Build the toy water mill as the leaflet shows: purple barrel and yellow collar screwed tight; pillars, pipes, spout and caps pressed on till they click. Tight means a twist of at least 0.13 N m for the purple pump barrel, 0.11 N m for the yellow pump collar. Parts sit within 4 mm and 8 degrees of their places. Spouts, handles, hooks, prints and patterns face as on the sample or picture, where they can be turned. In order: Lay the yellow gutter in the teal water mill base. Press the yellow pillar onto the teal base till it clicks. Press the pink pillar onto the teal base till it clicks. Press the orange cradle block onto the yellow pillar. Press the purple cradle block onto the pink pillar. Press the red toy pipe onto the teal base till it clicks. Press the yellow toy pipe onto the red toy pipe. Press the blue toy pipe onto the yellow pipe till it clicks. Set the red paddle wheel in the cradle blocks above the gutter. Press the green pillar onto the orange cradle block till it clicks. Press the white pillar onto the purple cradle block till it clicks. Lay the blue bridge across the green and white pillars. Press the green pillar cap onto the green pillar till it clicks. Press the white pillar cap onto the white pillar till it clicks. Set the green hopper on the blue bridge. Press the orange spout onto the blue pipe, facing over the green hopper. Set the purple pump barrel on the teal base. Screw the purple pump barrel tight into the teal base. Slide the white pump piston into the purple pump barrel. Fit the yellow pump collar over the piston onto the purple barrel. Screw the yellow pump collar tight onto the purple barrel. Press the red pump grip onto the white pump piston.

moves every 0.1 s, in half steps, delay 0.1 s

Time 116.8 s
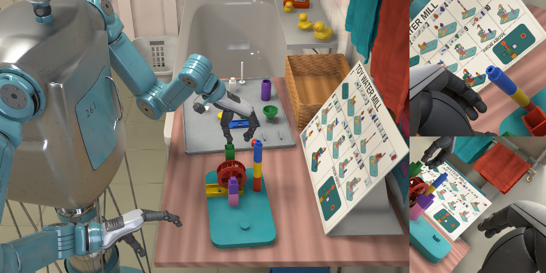C536 R472708437564574518571433521096t515488623i521606624m504606625e408644368 L521690508500600500400500490030t516476625i521431625m504431625e463687552

L500488506t499502500i500498500m500498500
L500468518e509494495
L501468552t500502500e499500511
L502484592500502500500e491508553
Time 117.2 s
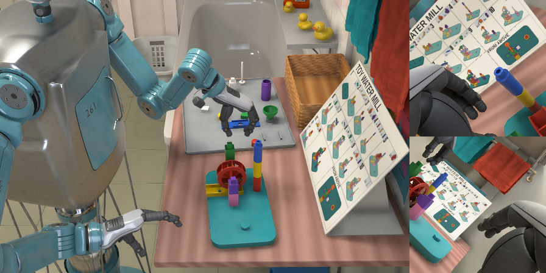C536 R472708437564574519571433521096t515488623i521606624m504606625e408644368 L521686511500600500400500490032t515477624i521430626m504429625e464686551

L502504622e487508603
L504514633500502500500e475506616
L503520635500502500500e459506607
L501524630500502500500e447504596
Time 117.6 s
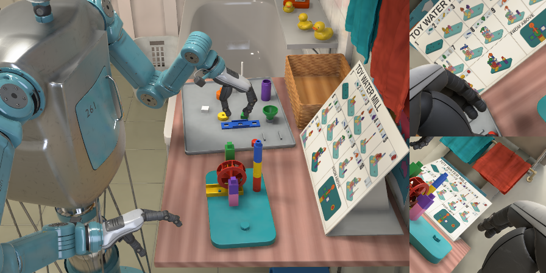C536 R472708437564574519571433521096t515488623i521606624m504606625e408643368 L522687536500600500400500492033t515477624i521429626m504429625e460688568

L501526630501502501500e440498589
L503526632501502501500
L503528629500502500500
L503530629501502499500
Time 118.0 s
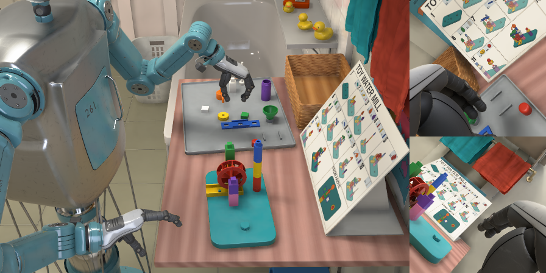C536 R472708437564574519571433521096t515488623i521606624m504606625e408643368 L522692564499600500400499494033t515477624i521429626m504429625e448687587

L503530629501502499500
L501530630500502500500
L501532630500502500500
L503532629
